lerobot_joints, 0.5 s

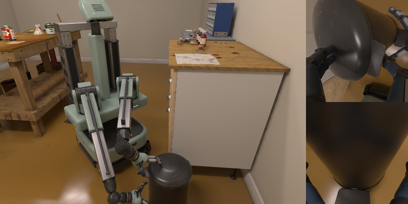R joints 14 55 267 77 -73 -32, 678 -96 154, 35 87 -35, 93 -37 0, 126, tips 0 -101 126, 12 102 129, -12 102 129. L joints -36 83 257 -38 -90 100, 666 -91 366, 30 55 -78, -37 -68 -63, 93, tips 0 56 146, 12 -54 147, -12 -54 147. Torso joints 126. Camera 1220 -568 1177, -67 58 -47, 65 76 1
{"right_j1.pos": 14.3, "right_j2.pos": 54.8, "right_j3.pos": 266.6, "right_j4.pos": 76.8, "right_j5.pos": -72.5, "right_j6.pos": -31.5, "right_grip.pos": 100, "right_thumb_x.pos": 0.0, "right_thumb_y.pos": -101.4, "right_thumb_z.pos": 125.8, "right_index_x.pos": 11.5, "right_index_y.pos": 102.1, "right_index_z.pos": 128.6, "right_middle_x.pos": -11.5, "right_middle_y.pos": 102.1, "right_middle_z.pos": 128.6, "left_j1.pos": -36.1, "left_j2.pos": 83.3, "left_j3.pos": 256.5, "left_j4.pos": -38.5, "left_j5.pos": -89.5, "left_j6.pos": 100.2, "left_grip.pos": 74, "left_thumb_x.pos": 0.0, "left_thumb_y.pos": 55.8, "left_thumb_z.pos": 145.5, "left_index_x.pos": 11.5, "left_index_y.pos": -54.4, "left_index_z.pos": 146.7, "left_middle_x.pos": -11.5, "left_middle_y.pos": -54.4, "left_middle_z.pos": 146.7, "t1.pos": 126.0}

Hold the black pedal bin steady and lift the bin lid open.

{"right_j1.pos": 14.1, "right_j2.pos": 54.7, "right_j3.pos": 267.2, "right_j4.pos": 76.9, "right_j5.pos": -72.3, "right_j6.pos": -31.6, "right_grip.pos": 100, "right_thumb_x.pos": 0.0, "right_thumb_y.pos": -89.4, "right_thumb_z.pos": 135.8, "right_index_x.pos": 11.5, "right_index_y.pos": 89.1, "right_index_z.pos": 136.6, "right_middle_x.pos": -11.5, "right_middle_y.pos": 89.1, "right_middle_z.pos": 136.6, "left_j1.pos": -36.0, "left_j2.pos": 83.2, "left_j3.pos": 255.7, "left_j4.pos": -38.8, "left_j5.pos": -89.4, "left_j6.pos": 100.3, "left_grip.pos": 74, "left_thumb_x.pos": 0.0, "left_thumb_y.pos": 55.8, "left_thumb_z.pos": 145.2, "left_index_x.pos": 11.5, "left_index_y.pos": -54.4, "left_index_z.pos": 146.5, "left_middle_x.pos": -11.5, "left_middle_y.pos": -54.4, "left_middle_z.pos": 146.5, "t1.pos": 126.0}
